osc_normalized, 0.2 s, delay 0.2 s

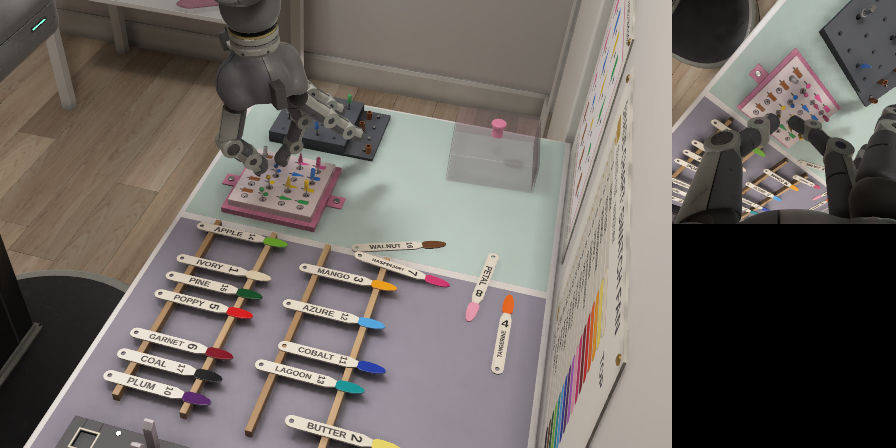R 503 65 72, 6 6 -100, 72 69 8, 11, tips 0 -18 176, 30 124 158, 0 16 178, -30 121 160. Base. Camera 799 -741 739, -18 71 -68, 96 26 3

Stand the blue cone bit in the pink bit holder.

[0.055, 0.268, 0.004, 0.000, 0.000, 0.000, 0.86, 0.000, 0.000, 0.000, 0.000, 0.000, 0.000, 0.000, 0.000, 0.000, 0.000, 0.000, 0.000, 0.000, 0.000, 0.000]
